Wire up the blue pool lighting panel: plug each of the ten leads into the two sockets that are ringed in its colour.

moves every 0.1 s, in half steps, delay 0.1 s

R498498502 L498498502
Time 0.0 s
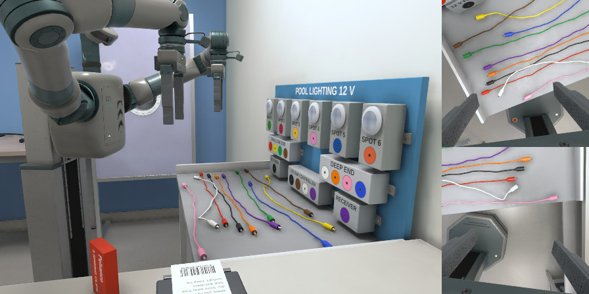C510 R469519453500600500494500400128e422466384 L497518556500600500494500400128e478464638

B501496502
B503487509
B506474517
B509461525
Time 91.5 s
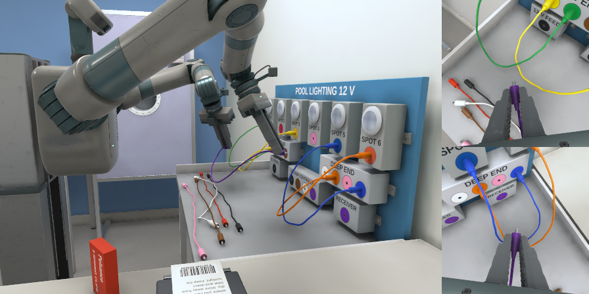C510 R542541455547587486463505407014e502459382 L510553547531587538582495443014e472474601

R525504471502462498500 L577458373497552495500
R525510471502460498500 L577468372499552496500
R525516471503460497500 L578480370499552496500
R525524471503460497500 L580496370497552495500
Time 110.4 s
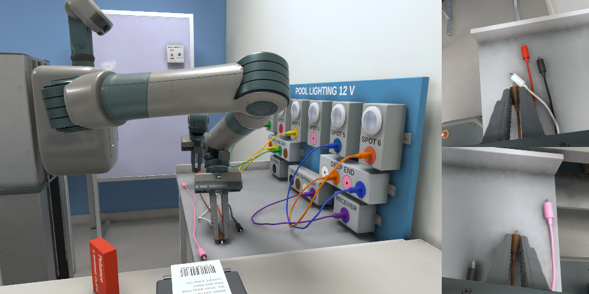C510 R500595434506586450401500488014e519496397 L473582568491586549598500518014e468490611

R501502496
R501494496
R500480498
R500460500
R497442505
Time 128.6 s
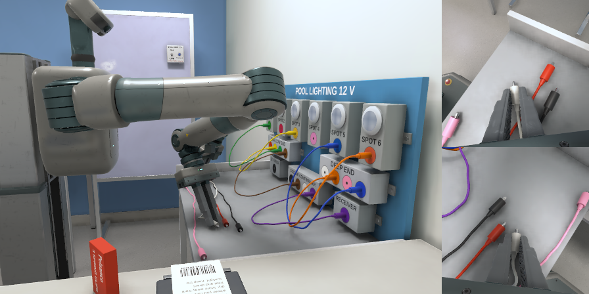C510 R495592456533587463426500433013e522499422 L473591577461587532563500577014e458499622

R495442503 L501442496
R496452501 L501450496
R498468500 L501468496
R498484500
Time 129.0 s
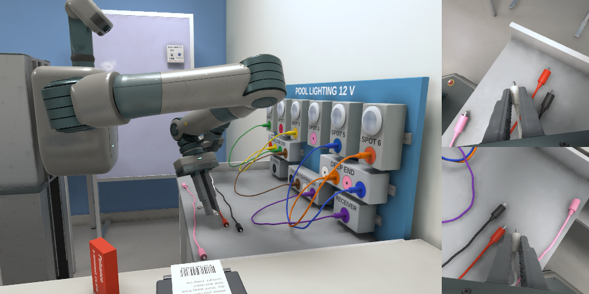C510 R495585456534587463426500433013e521493422 L473584577461587532563500577014e457495623

hold
hold
hold
R498490498500498500500 L498490498500504500500
R500478498500494500500 L500478498500512498500
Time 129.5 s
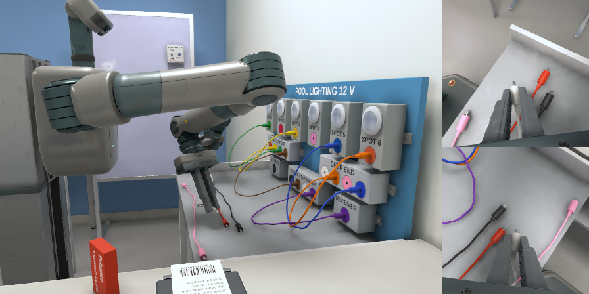C510 R495584457534586463426500433013e521492422 L474583577461587532563500577014e457495623

R500458498502490500500 L501460496500522498500
R502440498502486498500 L501442494501532496500
R504426501502482498500 L502428492499540496500e501450488
R510416502500480500500 L506418489499546496500
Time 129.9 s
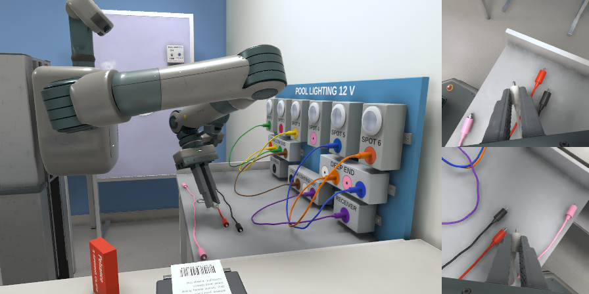C510 R495577457536587465430501429013e520485419 L474577576467587536572499569014e457490622

R517416506500478500500e479424463 L514420483499550496500e505434479
R523422507500476500500e477430456 L522426474499552496500e512422466
R533434507502476498500e478444450 L535436463501552496500e522426456
R541446509502476498500 L545444453499552496500e530442449
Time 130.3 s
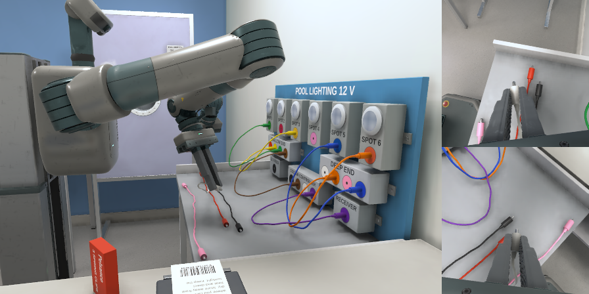C510 R498565458540587470439501421013e517473413 L477565574480588543588497547014e458478618

R551454511502476498500 L554454442499550496500e536458448
R558460515502476498500 L556460439499552496500
R562464518502476498500 L559464437499552496500
R562468518502476498500 L561468436499552496500
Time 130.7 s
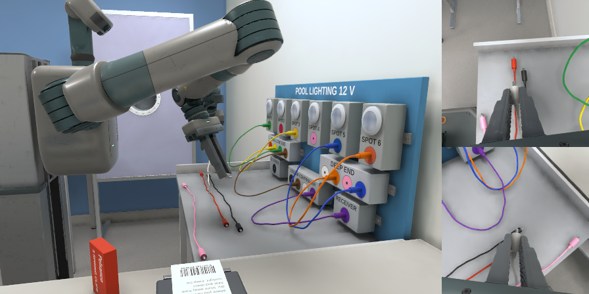C510 R506558460543587477450502413013e514470404 L485557565495589546598495520014e464472610

R562470518502476498500 L561470436499552496500
R562474518502476498500 L562474434497552493500
R564478518502476498500 L562476434497552493500e525486460
R564480518503476497500 L562478434497552493500e520484463
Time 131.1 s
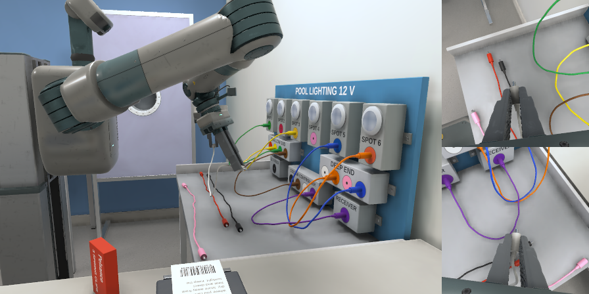C510 R516553463546587484462503408013e512469397 L495553555510589545599493491014e468469603

R564482518503476497500 L562478434499552494500e520486465
R562486518502476498500 L562478434499552496500
R564488518502476498500 L562478434499552496500
R564490518502476498500e494512470 L564478434497552495500
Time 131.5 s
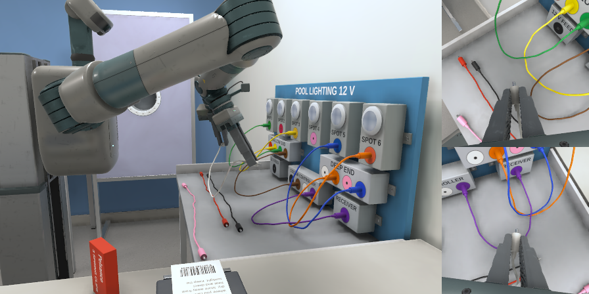C510 R527551466548587491474504403013e511471391 L506550544525589539593490464014e472467597

R564492518502476498500e494512470 L564478434497552493500
R564494518502476498500e496514472 L562478434497552493500
R561496520502476498500e498516473 L561478436497552493500
R563498520502476498500e499520477 L561480436499552494500e516522493
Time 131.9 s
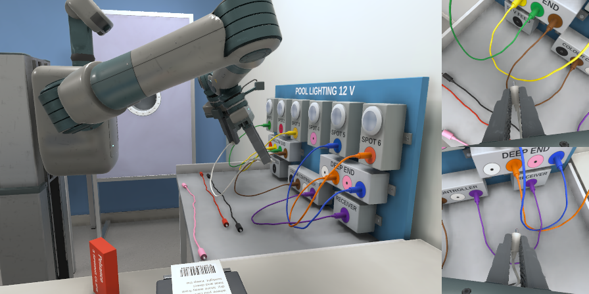C510 R537550469549587498487505401013e510473387 L516547534537588530578488439014e473467594

R563498520502476498500e500520480 L561484436499552494500
R561498520502476498500e500518482 L561494436497552493500
R561496520503476497500 L561504436497552493500
R560498517503476497500 L561516438497552493500
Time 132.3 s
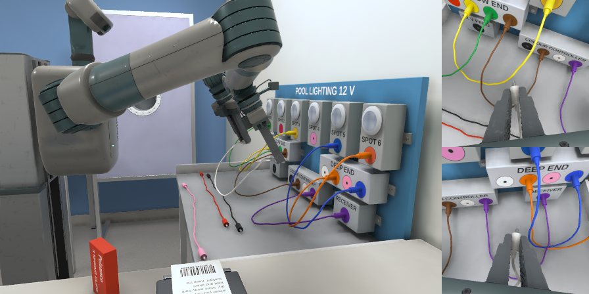C510 R547550472549587506501507400013e510475384 L526545524546587517557485419014e476471593

R560500517502476498500 L558526439497552493500
R556506516502478498500 L559534443497550495500
R550514517502480498500 L558550451499542496500
R540522515502484498500 L560566462499534496500
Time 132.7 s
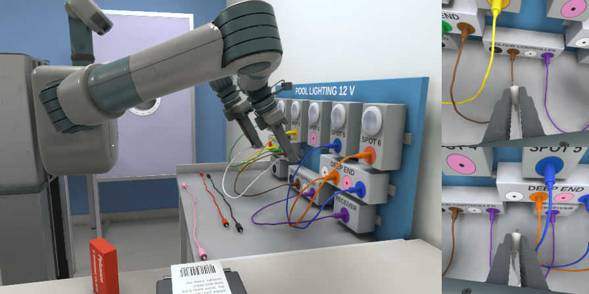C510 R557551475548587513514508401013e511479383 L536549514551586502533483407014e479478593

R530526511 L563586473499522496500
R523528507 L565602482498514498500
R517528508 L568612488
R515528507500498500500 L569616493e530582468
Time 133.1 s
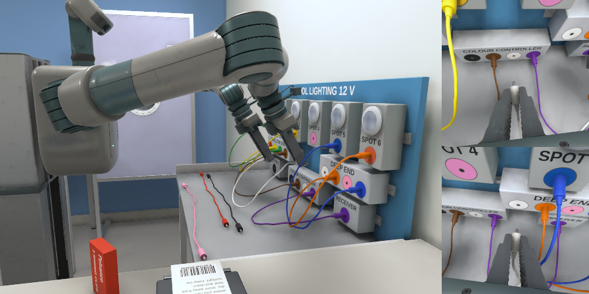C510 R562555476547586517519508402013e512482383 L547563510552586496520483404014e483489590

R515528507 L565608494
R513528507 L556596496
R511526505 L540570496
R509518504500500498500 L527548500
